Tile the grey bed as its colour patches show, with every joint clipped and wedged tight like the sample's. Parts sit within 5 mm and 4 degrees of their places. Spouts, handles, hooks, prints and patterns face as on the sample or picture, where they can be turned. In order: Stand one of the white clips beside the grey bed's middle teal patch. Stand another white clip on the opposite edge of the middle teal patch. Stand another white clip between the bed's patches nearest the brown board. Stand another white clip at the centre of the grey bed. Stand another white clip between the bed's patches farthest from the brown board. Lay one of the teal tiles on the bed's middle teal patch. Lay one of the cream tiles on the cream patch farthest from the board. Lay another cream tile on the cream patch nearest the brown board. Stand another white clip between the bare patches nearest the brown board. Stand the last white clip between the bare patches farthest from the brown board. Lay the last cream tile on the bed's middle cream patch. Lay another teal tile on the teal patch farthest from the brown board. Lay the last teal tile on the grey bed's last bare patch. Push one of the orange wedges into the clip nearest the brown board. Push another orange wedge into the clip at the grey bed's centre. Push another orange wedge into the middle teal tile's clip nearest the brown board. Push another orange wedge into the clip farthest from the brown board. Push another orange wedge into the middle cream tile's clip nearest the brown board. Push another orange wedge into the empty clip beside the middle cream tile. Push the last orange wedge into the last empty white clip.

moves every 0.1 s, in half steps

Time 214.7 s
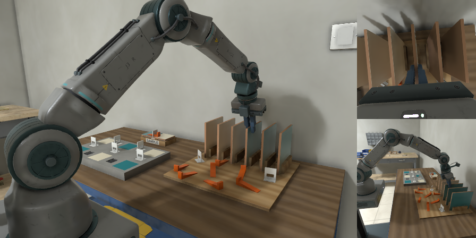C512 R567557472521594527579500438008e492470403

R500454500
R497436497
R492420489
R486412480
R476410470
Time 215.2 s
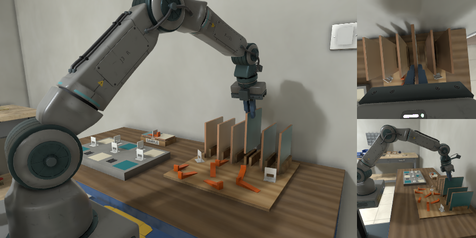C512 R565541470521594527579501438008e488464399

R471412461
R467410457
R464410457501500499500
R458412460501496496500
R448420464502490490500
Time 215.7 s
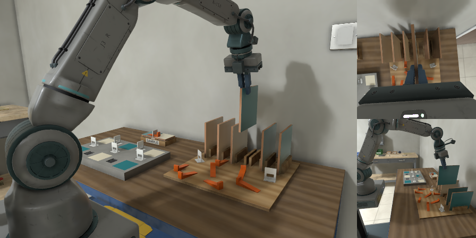C512 R556518459521594527579500439008e475452388

R432442479502478476500
R417468498502466465500
R409500519503456458500
R410524534503452455500
R412538541502452453500
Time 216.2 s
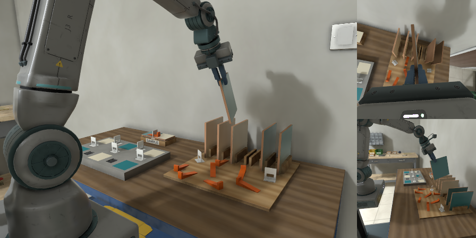C512 R535513460540583539590473466008e453442375

R412538544502454456500
R426530536500464466500
R445522526502474476500
R454518522502478479500
R456518521503480480500
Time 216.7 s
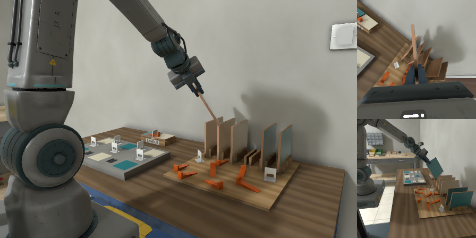C512 R518521469548570553585448492008e445440373

R462514518502482484500
R470510512502486487500
R477508508500490489500
R474506511502490490500
R476506510502490490500
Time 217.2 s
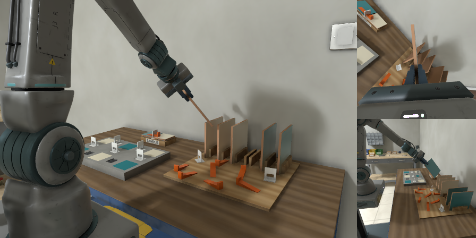C512 R509525473549564560578437504008e443440374

R476506510503490489500
R477506511503490489500
R469510514503488486500
R447520523503482480500
R425528534503474475500
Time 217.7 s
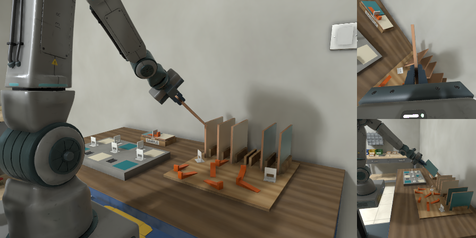C512 R500529476549557566568428511008e443440376

R409534541502468470500
R402538543502468470500
R400542541503470472500
R403542541503472472500
R403544541503474475500
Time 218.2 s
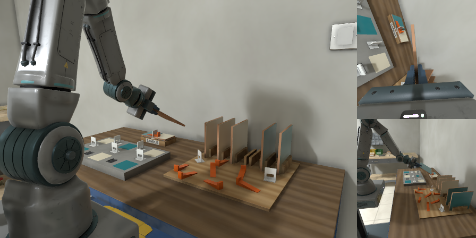C512 R475540488542544580542413526008e445444389

R402542540502476476500
R402542540502478479500
R403542538502480482500
R413544534502482484500
R422544532503484486500
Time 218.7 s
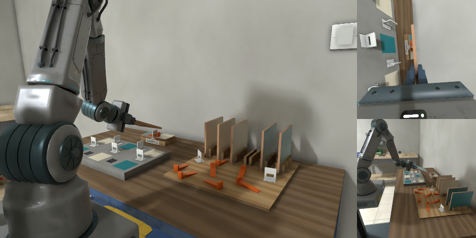C512 R450552498533537587520407532008e442452408

R442544523503490489500
R460542516502494493500e480536551
R479532507501496496500
R491520503
R499510499
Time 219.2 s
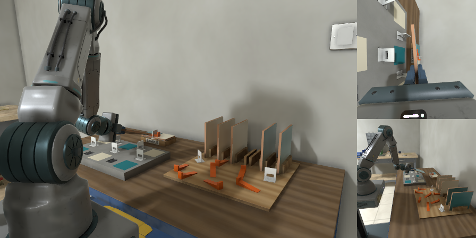C512 R440561502530534589512406532008e439460420

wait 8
R500496500
hold
hold
R501496499
hold
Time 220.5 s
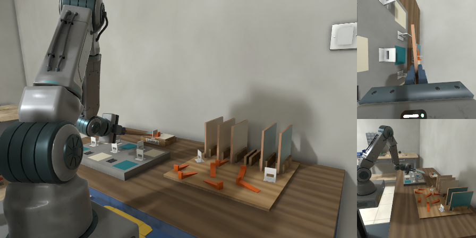C512 R440562502530535589512406532008e439461420

hold
R501500501504500499500
R501502501506498500500
R503506503
R503508503504498499500
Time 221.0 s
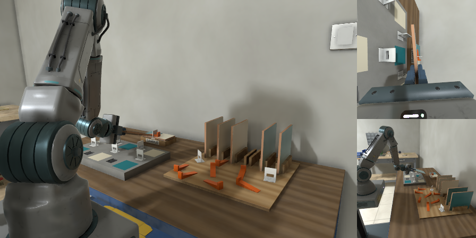C512 R441563503529533590512406531008e439462422

R501508501
R500508500
R500506500
R500508500
R499508501
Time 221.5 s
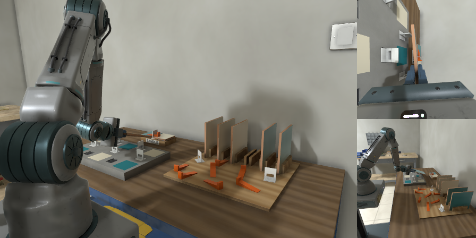C512 R441566503529532590512405530008e440464424

R496508501
R494506503
R496508501
R499508501
R500508500
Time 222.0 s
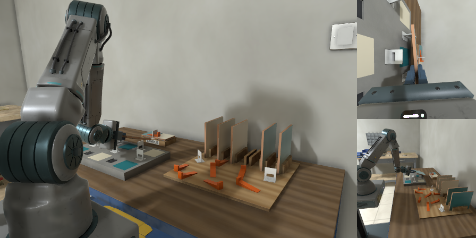C512 R440569504529532590512405530008e439467427

R500506500504500501500
R501506499
R501506499504500504500
R503506497506500506500
R503506497507500507500
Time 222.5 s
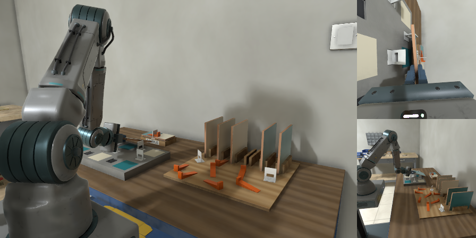C512 R440571503528531591515405528008e441469429

R503508497508500506500
R501508499507500504500
R501508499504500504500
R501504499504500504500
R501504499
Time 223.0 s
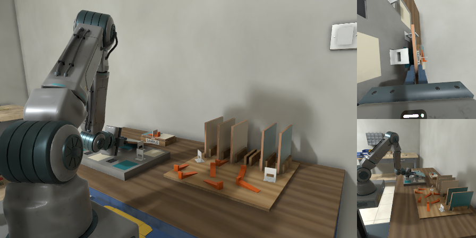C512 R441573503526529592519405525008e442472431

R500504497
R500504500503500500500
R500502500
R500500500
hold
hold
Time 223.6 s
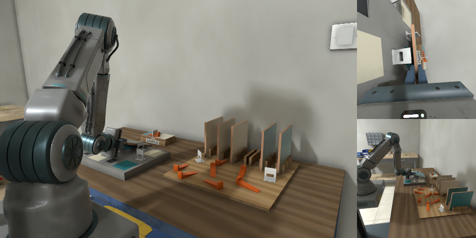C512 R441575503526529592520405525008e443473432

R500498500500500500530
hold
hold
hold
hold
R500500497499500501500
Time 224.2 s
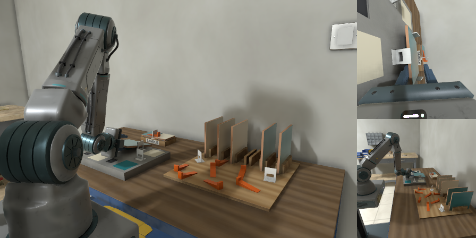C512 R441575503526529592520405525038e443473432

R500502497497500503500
R500504494493500507500
R500506494487500510500
R499506493486500511500
R499506493487500510500
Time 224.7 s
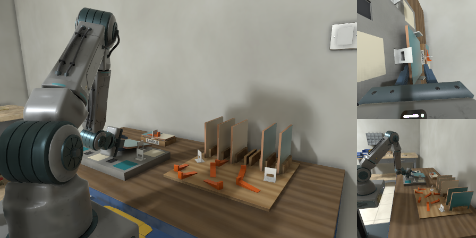C512 R440576502524538589526409532038e444470430

R497506491490500507500
R497504489493500504500
R497502486494500503500
R496502484494500503500
R495500483494500506500
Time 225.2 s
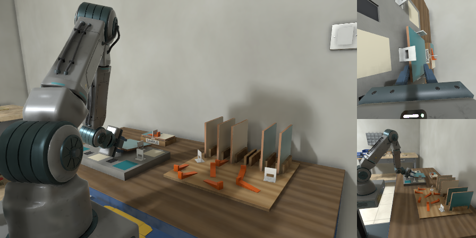C512 R439577499522545586530413538038e445467427

R496500484493500507500
R497500486494500506500
R499500490494500503500
hold
hold
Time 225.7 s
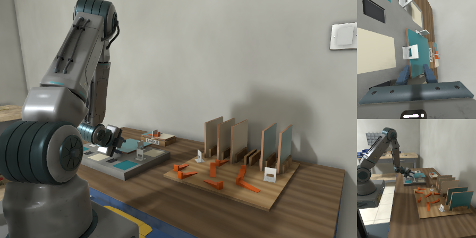C512 R439577496520550584533416543038e446465424

R500500500
hold
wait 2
R499490499
R499476499
R499454496
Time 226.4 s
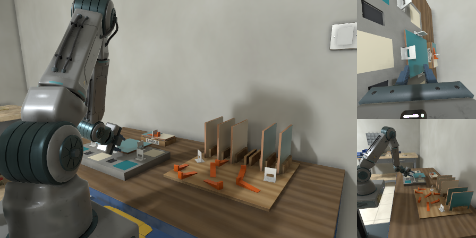C512 R438574496520550584533416543038e445463423

R506438494500504503492
R530434496496516510500e491448431
R559440498491528520500e495452429
R583454502487538527500
R598468503484544530500
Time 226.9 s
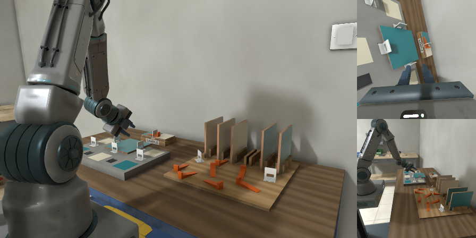C512 R452559496530560574554425539030e444451406

R600478503484546530500
R596482501487546530500
R583484500487540527500e489496494
R569484502488534522500
R561486502491532520500e528504500
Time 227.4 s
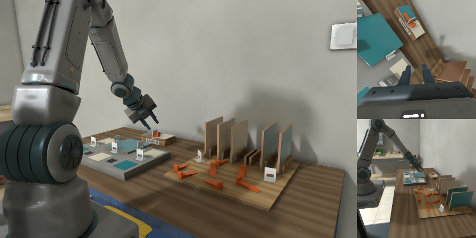C512 R474555496537576554581445521030e444449402

R569490499490534521500e561508499
R582488498488538525500e569512502
R586484500486542528500e568518507
R591482501484546532500
R595482500484548535500
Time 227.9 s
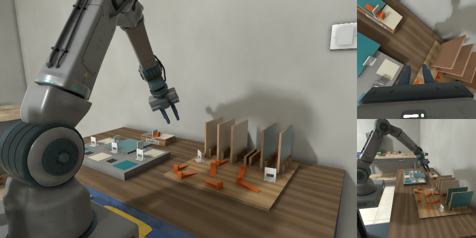C512 R496550496532590531595469492030e461453403

R595482500484548535500
R593482501484548532500
R593480504484548532500
R590482504485548531500
R581486502487542527500
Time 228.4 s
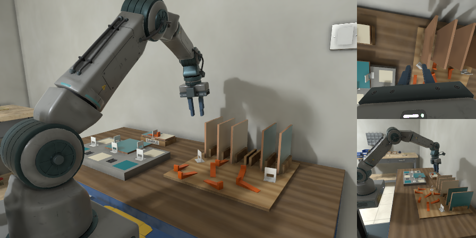C512 R521546497511599508589494454030e479467412

R566492502488536522500
R549502502491526517500
R535510502494518511500
R520512500497510506500
R508510500499504501500
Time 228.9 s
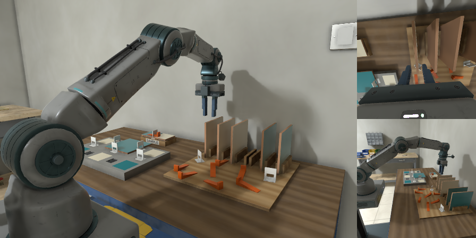C512 R531547497499600501579501439030e488483420

R503506500
hold
hold
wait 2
R501508501
R501516501500502500500
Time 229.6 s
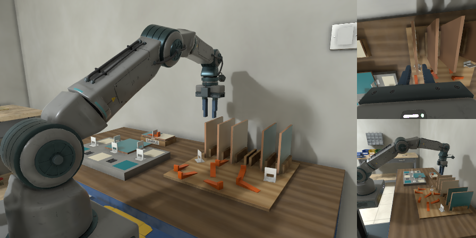C512 R531549497499600500579501439030e489483420

R501526501
R500530500
R501534499
R501532499
R500524500
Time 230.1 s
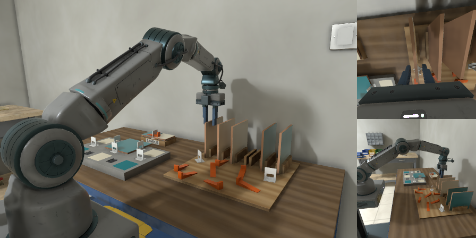C512 R532557497499600500578501438030e490485421

R500514500
R499506499
hold
hold
R500500500500500500470
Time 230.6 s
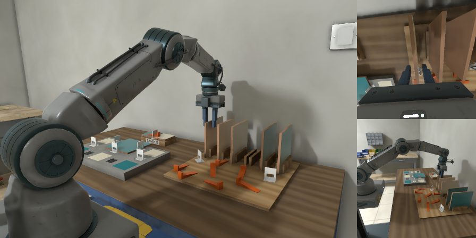C512 R531558497499600500578501438030e490485421

hold
hold
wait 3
R500490500
R500478500
R500456500
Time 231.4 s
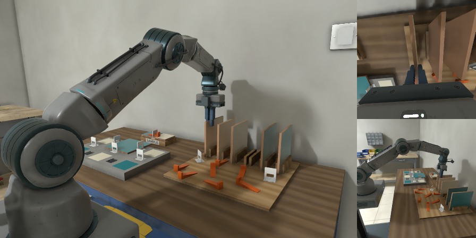C512 R531557497499600500578501438008e490485421

R496440496
R482434479
R465442464501498496500
R441462460502492490500
R421486468503484483500
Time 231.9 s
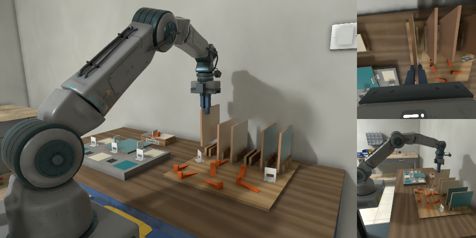C512 R524543491502600501580498440008e483471413

R405502489505476476500e435428462
R402506509505470470500
R404510524505466468500
R403512533505466468500
R402512534503466466500
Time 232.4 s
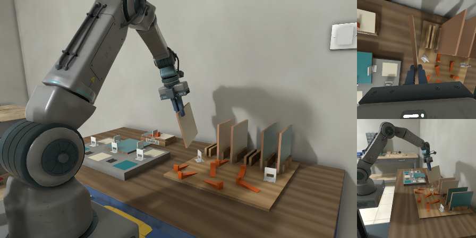C512 R502545493525596507589480460008e465458409

R403512536505466465500
R403512536506466466500
R402510534506466466500
R402510534505466465500
R399510537505464465500
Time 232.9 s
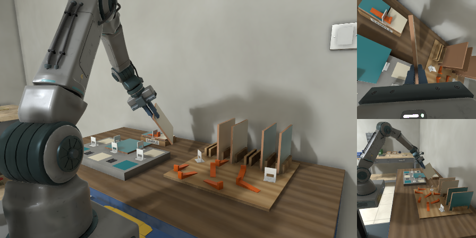C512 R473550503552582525585449489008e446456414

R401512538505464465500e443514525
R401510536506466466500
R401510536506466466500
R399510537505466465500
R398510538505466465500
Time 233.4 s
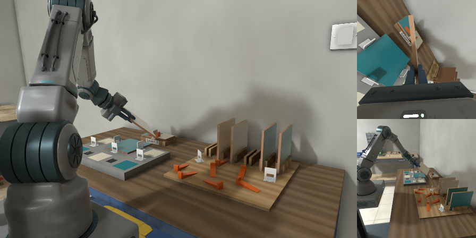C512 R447553513564562546565425511008e430461421

R398508538506466466500
R398508535506466466500
R399510534506466466500
R405514531506468469500
R418518527506472472500
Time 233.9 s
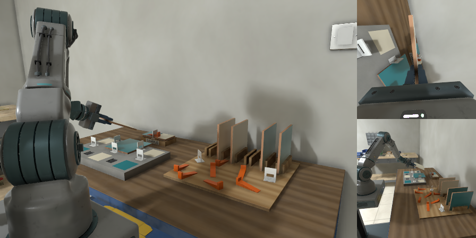C512 R420557523562540568534409523008e414471428

R436524520505480479500
R457528514504486484500
R477524508503492492500
R491516503
R499506499501500499500
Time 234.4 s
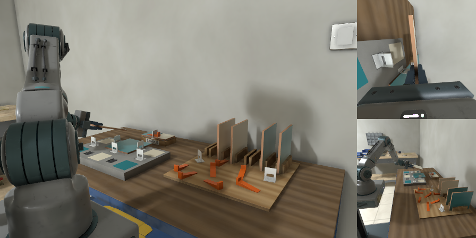C512 R410563527557531576520405525008e406479432

hold
hold
R500498500503500500500
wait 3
R504504499
R504514499504500499500
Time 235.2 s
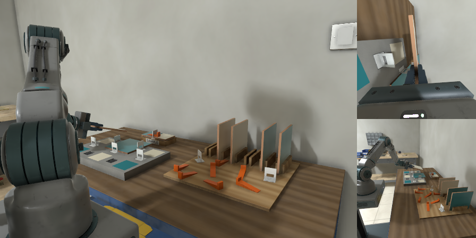C512 R410564527558531576519405524008e406480432

R507526499
R504530499
R504530499
R503530497
R503526497
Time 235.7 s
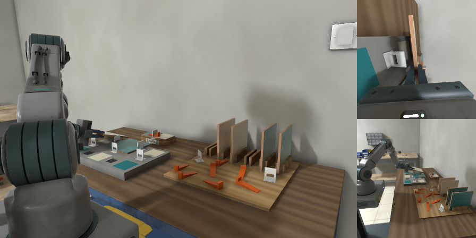C512 R411572526558530576519405524008e405485435

R503520497
R503510497
R503506497
hold
hold
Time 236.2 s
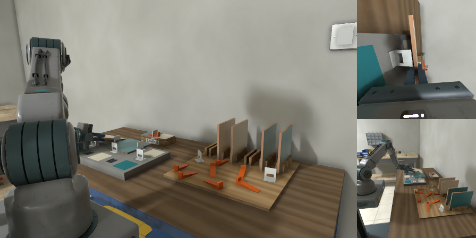C512 R411576526558530576519405524008e404487437

hold
R500498500501500501530
hold
hold
hold
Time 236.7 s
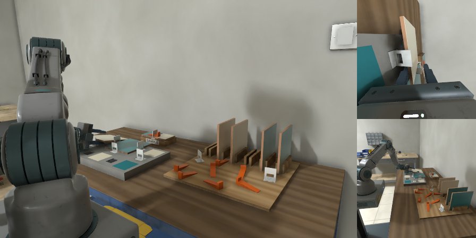C512 R411576526557530576519405523038e405487437

hold
R500500497497500500500
R500502497494500503500
R500502497490500507500
R499504496487500510500
R499504496486502511500
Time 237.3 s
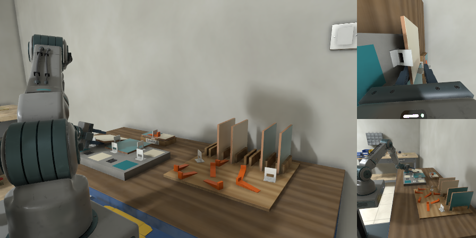C512 R411577526556537574523407529038e407485436

R496506496487502510500
R494504494489500508500
R493502493493500507500
R493502490494500506500
R490502487494500503500
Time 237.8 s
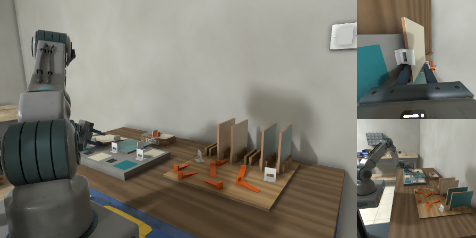C512 R410578524554548570530412537038e409483435

R490500487493500504500
R489500486493500507500
R493500487494500506500
R497500491496500504500
hold
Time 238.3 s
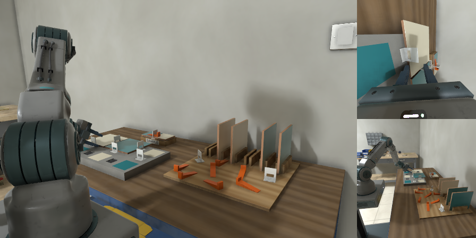C512 R408578521551554567533416542038e410480434

R500500500
hold
hold
R500488500
R500474497
R500452494
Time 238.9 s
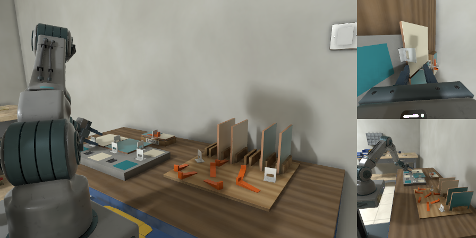C512 R407576521551554567534416542038e411479433

R509436492500502503492
R537434489501508507500
R568444487504514513500
R592460486505518517500
R603474486505522520500
